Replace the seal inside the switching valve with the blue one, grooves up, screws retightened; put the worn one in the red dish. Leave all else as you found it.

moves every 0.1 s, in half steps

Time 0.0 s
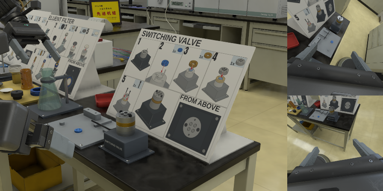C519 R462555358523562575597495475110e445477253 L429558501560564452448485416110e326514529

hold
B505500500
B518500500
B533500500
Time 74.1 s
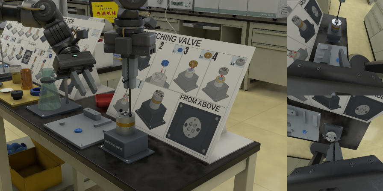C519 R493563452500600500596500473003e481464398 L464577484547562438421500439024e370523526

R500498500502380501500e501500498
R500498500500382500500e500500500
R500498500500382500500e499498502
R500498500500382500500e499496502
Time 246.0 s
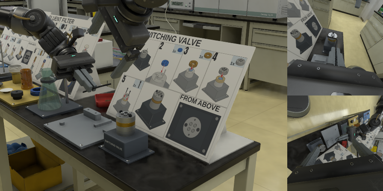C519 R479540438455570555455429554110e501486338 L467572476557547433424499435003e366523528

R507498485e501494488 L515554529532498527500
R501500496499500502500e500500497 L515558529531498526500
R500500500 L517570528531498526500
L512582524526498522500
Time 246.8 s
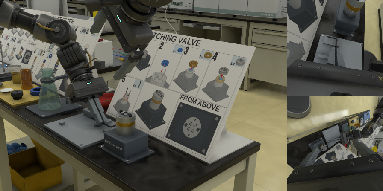C519 R480539436455571555456429555110e501484336 L472600484543577452426500433003e385522519

hold
hold
hold
L500500500500500500517
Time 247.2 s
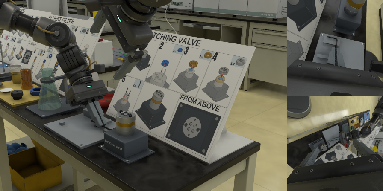C519 R480539436455571555456429555110e501484336 L472602484543576452426500433003e385522519

hold
hold
hold
L500498500
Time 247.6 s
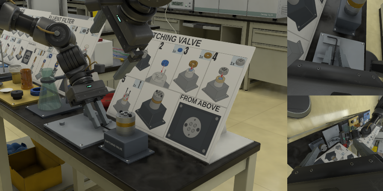C519 R480539436455571555456429555110e501484336 L472602484543576452426500433020e385522518

L500482500
L497462500500500500508
L492430497
L484406491500500500525
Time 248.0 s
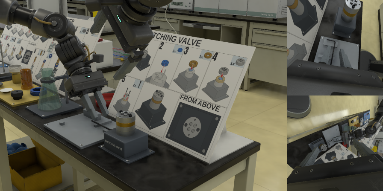C519 R480539436455571555456429555110e501484336 L471592484544577453426500433035e383519522

L468398483
L452404474500500500540
L442408468
L438412465499502502535
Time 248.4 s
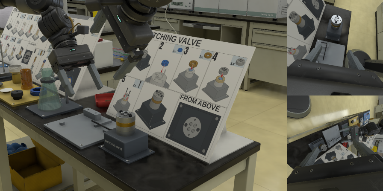C519 R480539436455570555456429555110e501484336 L461572478544577453426501432089e374512531

L443424469499502502500
L452436474499502502514
L466456482
L480472487
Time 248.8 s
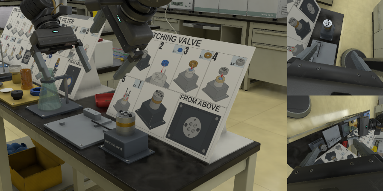C519 R480539436455570555456429555110e501484336 L452560474543577453426500433110e368507535

L490486493
hold
hold
hold
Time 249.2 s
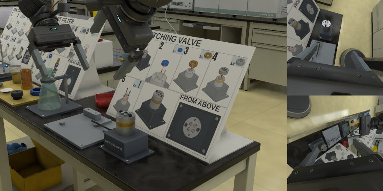C519 R480539436455571555456429555110e501484336 L451559473543577452426500433110e368506535

L498500499
hold
hold
hold
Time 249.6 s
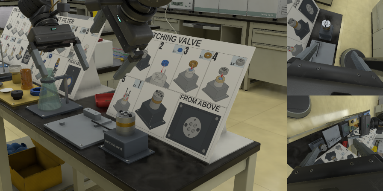C519 R480539436455571555456429555110e501484336 L451559473543577452426500433110e368506536

hold
hold
hold
hold
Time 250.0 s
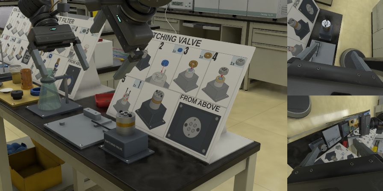C519 R480539436455571555456429555110e501484336 L451559473543577452426500433110e368506536

done
